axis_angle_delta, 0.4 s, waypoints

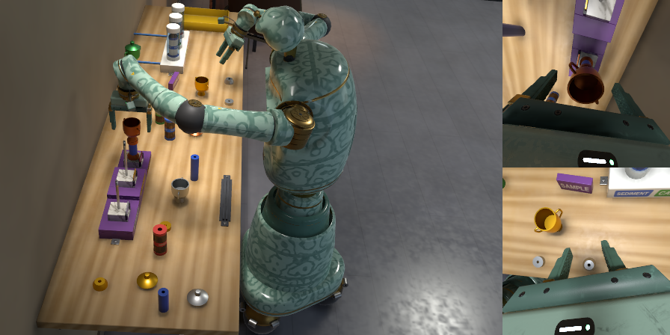R 340 -497 117, 49 13 -86, 26 -97 0, 54. L 609 112 173, 0 0 -100, 100 -1 0, 102. Base. Camera 314 1604 1259, -6 -77 -63, -100 0 9

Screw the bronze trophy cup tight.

right position: 0.0 0.0 0.0
left position: 0.0 0.0 0.0; rotation: 0.02 0.03 -1.00 0.4; gripper: 6.2
base: 0.0 0.0 0.0
